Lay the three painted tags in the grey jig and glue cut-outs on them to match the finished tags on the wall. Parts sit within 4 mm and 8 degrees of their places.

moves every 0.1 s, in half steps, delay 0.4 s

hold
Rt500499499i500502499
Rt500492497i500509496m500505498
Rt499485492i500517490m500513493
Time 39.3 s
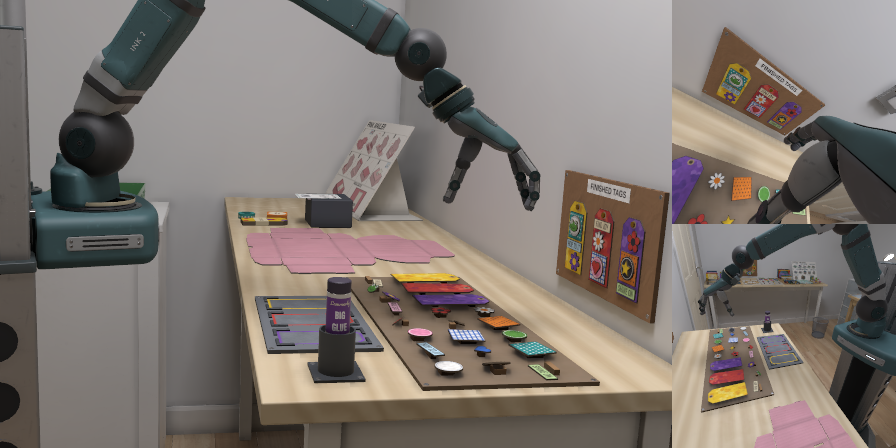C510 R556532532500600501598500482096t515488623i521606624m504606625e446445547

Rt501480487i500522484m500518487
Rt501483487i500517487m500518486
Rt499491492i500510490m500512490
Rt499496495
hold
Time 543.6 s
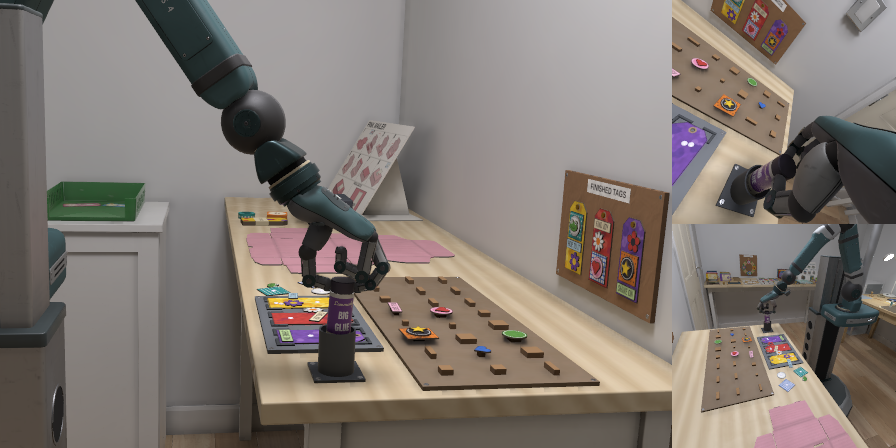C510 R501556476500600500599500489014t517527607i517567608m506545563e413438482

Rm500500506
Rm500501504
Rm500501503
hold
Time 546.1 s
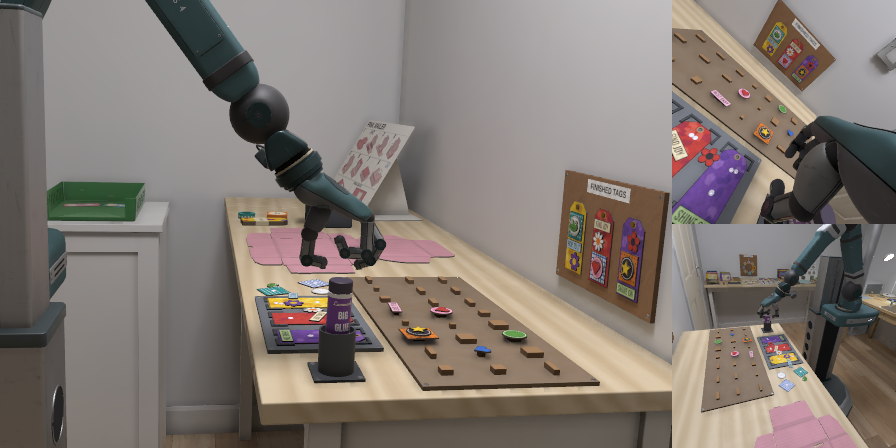C510 R501556500500600499599500510022t517521606i517572608m506543574e413438488

R497520525
hold
hold
hold
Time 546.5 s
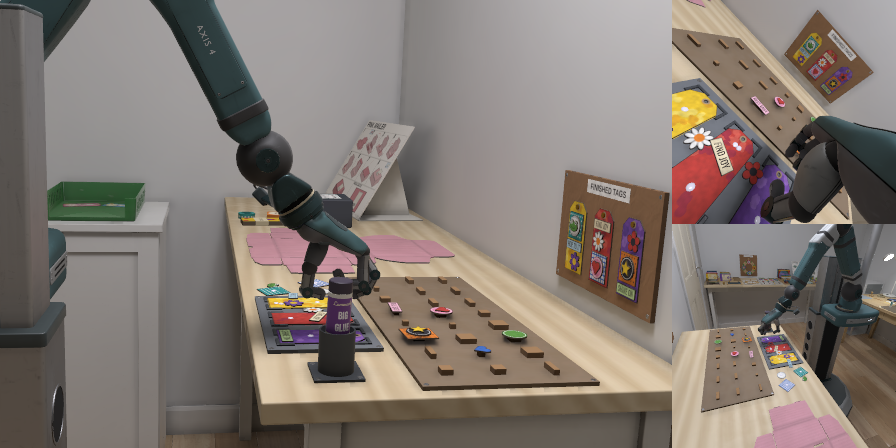C510 R501570515500600499597500523022t516521606i517573608m506544575e425445495

R499512502
R499522502
R499526502
R500526500
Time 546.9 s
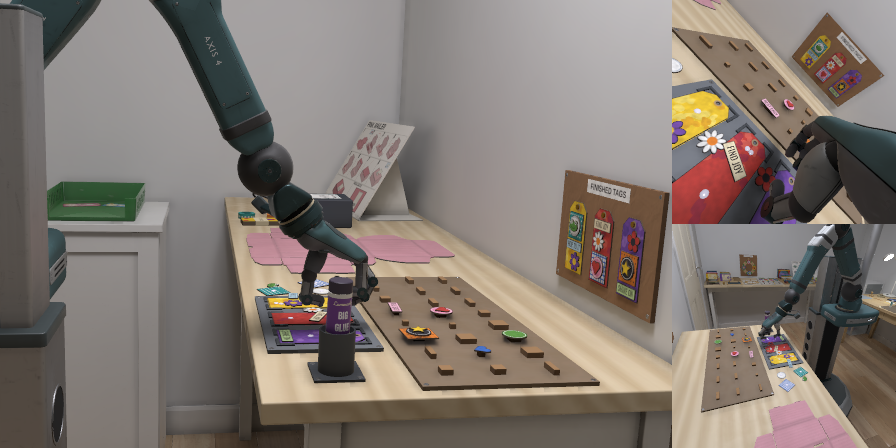C510 R500573518500600500597500525022t516521606i517573608m506544575e427446496

R500524500
R500520500
R500514500
R500510500
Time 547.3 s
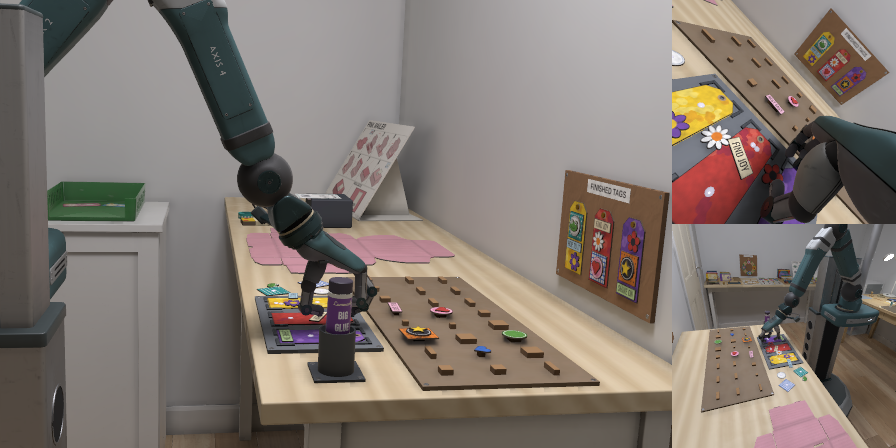C510 R500578518500600500597500525022t516521606i517573608m506544575e430448497

hold
hold
R497500501500500500500t501505500i501495500
hold
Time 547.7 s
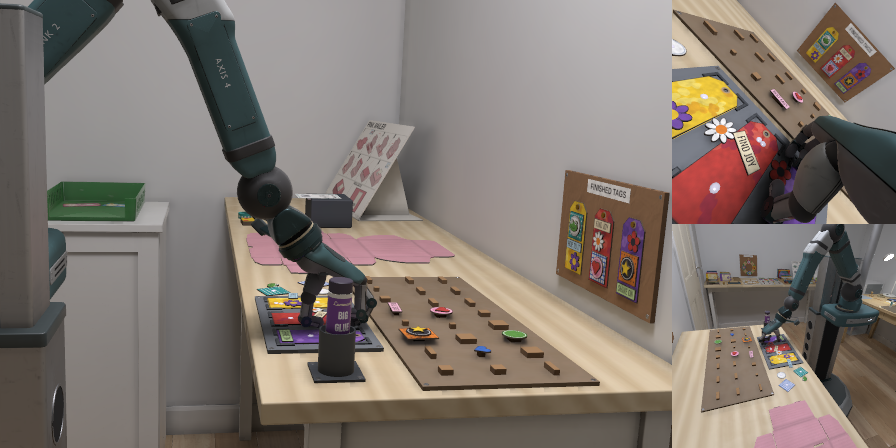C510 R500582518500600500597500525022t516521606i517573608m506544575e433451498

R500500500
Rt500502500i500495500
Rt500502500
R500500500t500502500
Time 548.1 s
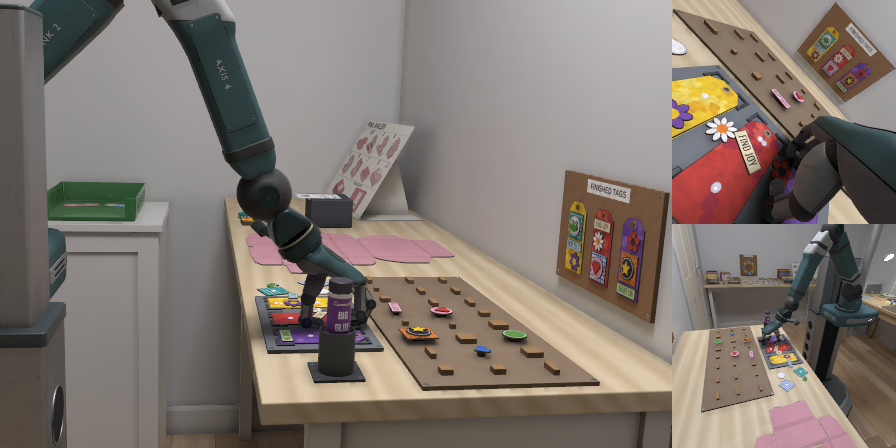C510 R500582519500600500597500525019t517523606i517570607m506544575e434451498

Rt499500499i500499499m500500499
Rt500501499i501498499m500500497
hold
Rt500503499i500496499m500500497
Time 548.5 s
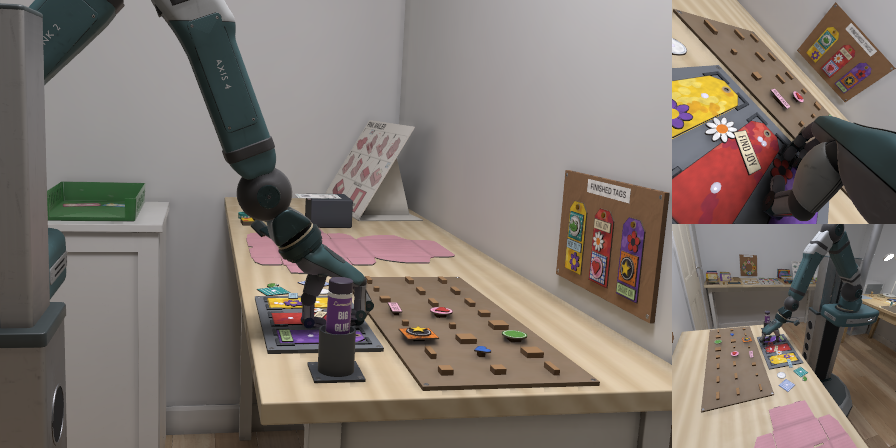C510 R500582519500600500597500525014t517525607i517566608m506544575e434451498

Ri500496499m500500497
Rm500500497
Rm500500497
R500500500
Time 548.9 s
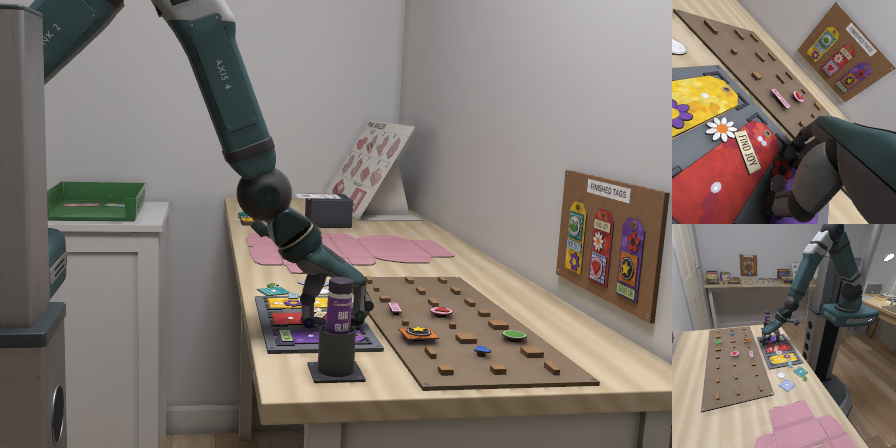C510 R500582518500600500597500525014t517525606i518566608m506544572e434451498

R500494500m500500498
R500484500
R501470496
R502462488498500499500
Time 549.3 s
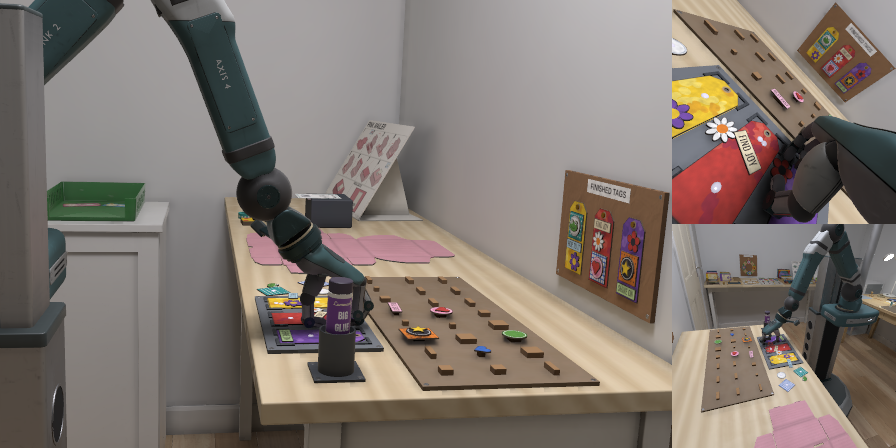C510 R500582519500600500597500525014t518526607i517566608m506544568e434451498

R505466470494500498500
R509478452493500497500
R509492452492500499500
R507502460494500500500
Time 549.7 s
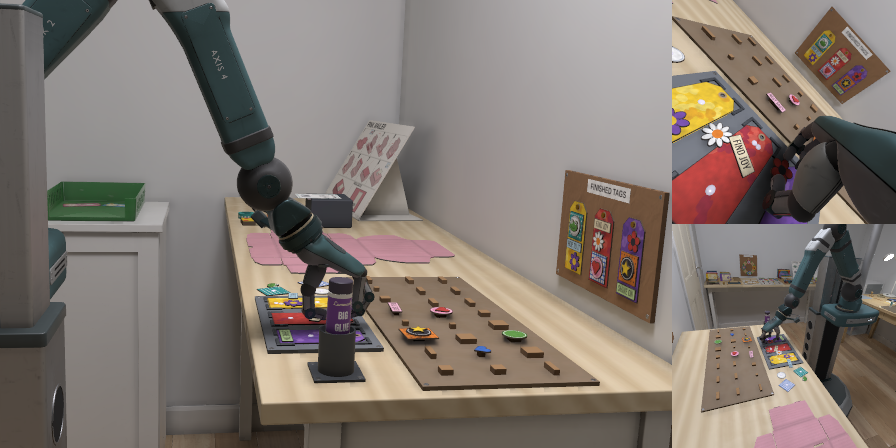C510 R500577518500600499597500525014t518526606i517567608m506544567e431449497

R504504478
hold
hold
R501500498
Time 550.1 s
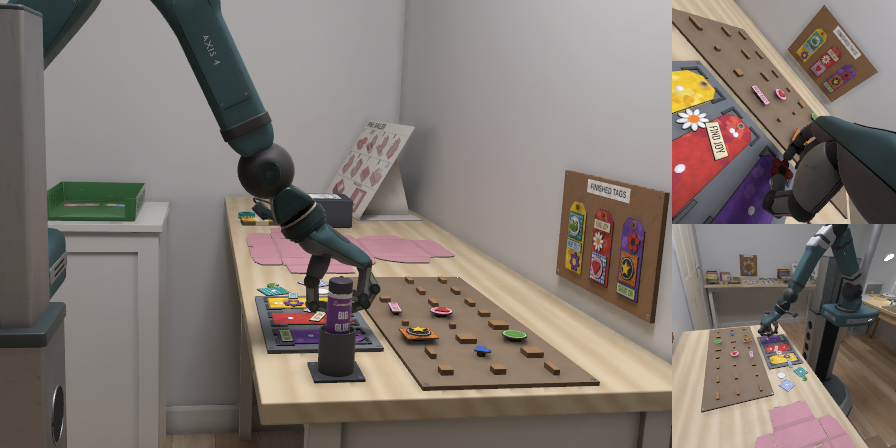C510 R502573509501600494597500525014t518526606i517567608m506544567e428446493

hold
R500500500500500500500
R497498507
R496498522503500499500
R493500540506498500500
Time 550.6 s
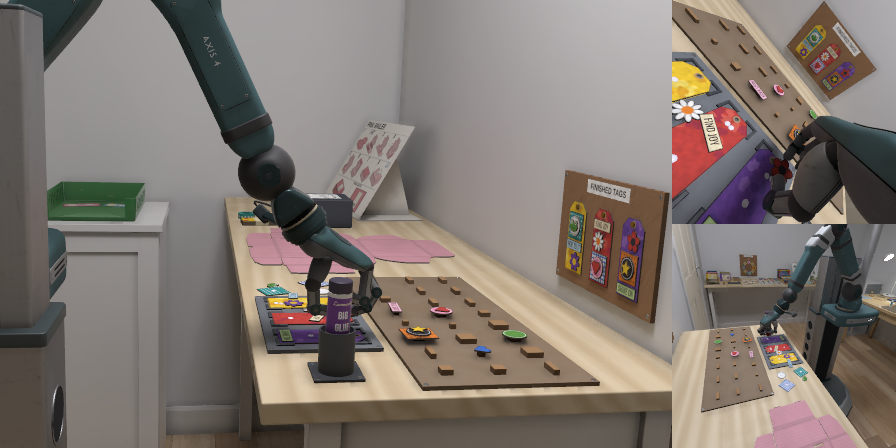C510 R502574507502600493597500524014t518526606i517567608m506544567e428446492

R491502559507498503500
R488500570509498504500
R489498575510498502500
R490498567510498502500
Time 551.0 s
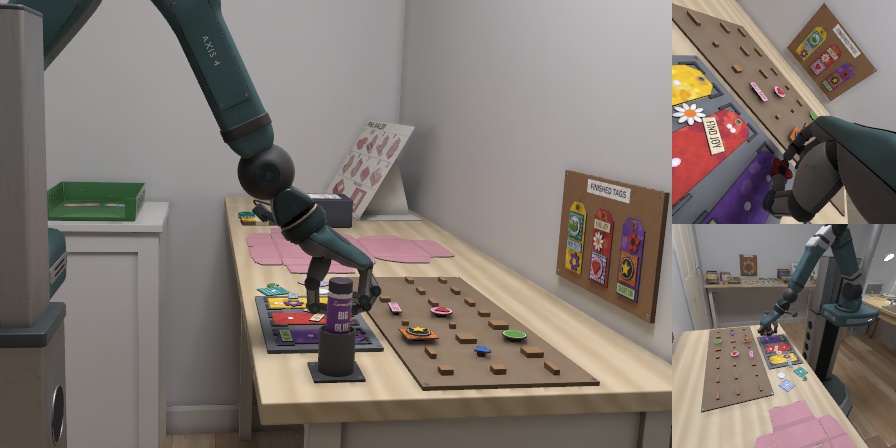C510 R502574509502600495597500525014t518526606i517567608m506544567e428446493

R492500550507498503500
R492500531
R496500516
hold
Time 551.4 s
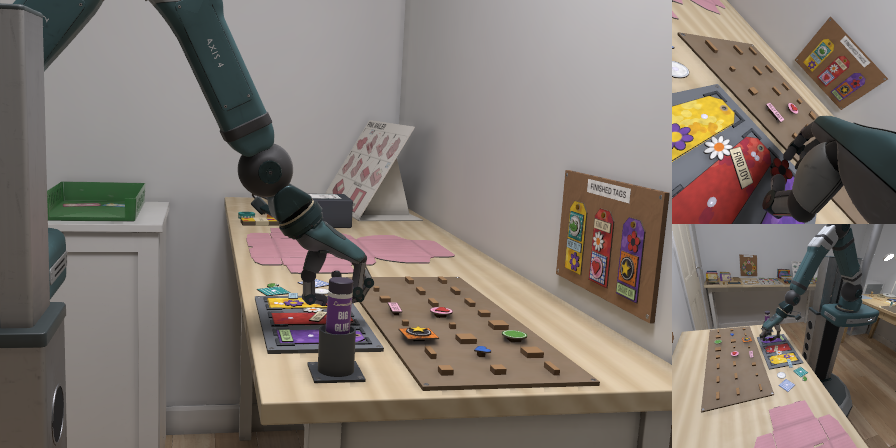C510 R500574523500600501596500526014t518526606i517567608m506544567e428447498

hold
hold
B496500500
B484500500
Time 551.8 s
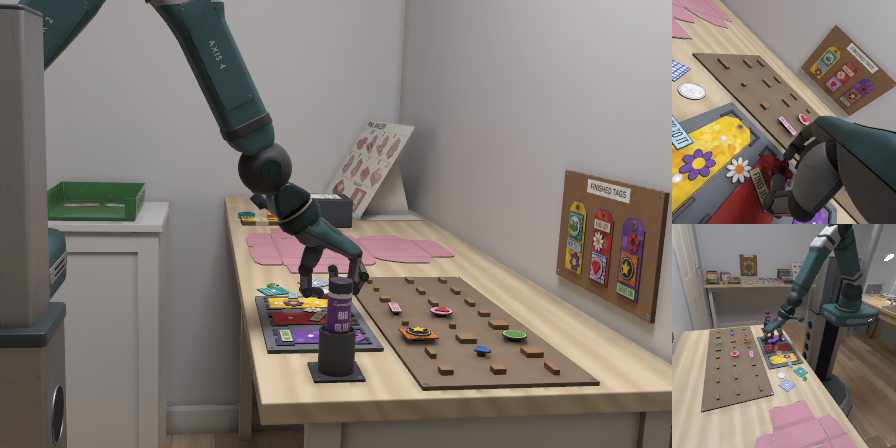C510 R499574530499600504596500527014t518526606i517567608m506544567e427447501

B468500500
B457500500
B455500500
B461500500
